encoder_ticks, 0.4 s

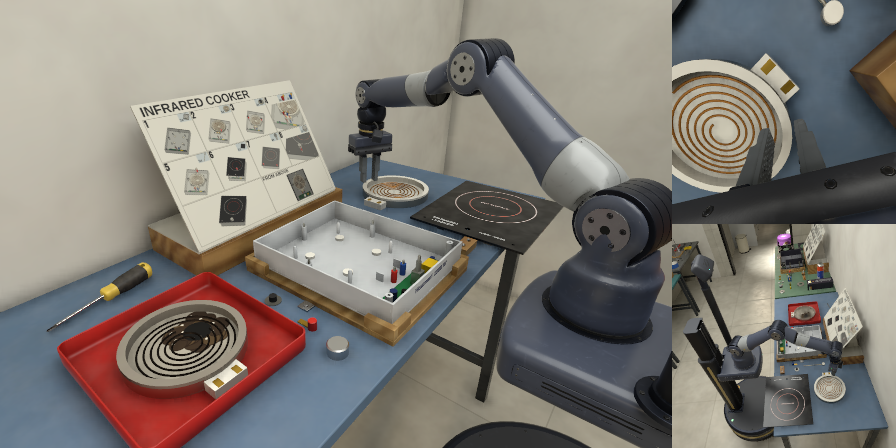R joints 18 63 38 0 79 9, 667 -191 58, 0 1 -100, 46 89 1, 24. Torso joints 461. Base. Camera 41 719 466, 57 -69 -45, -77 -63 0
2249,2766,2478,2052,2949,2154,24,461,0,0,2048

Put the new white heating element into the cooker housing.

2247,2796,2496,2052,2902,2162,24,461,0,0,2048
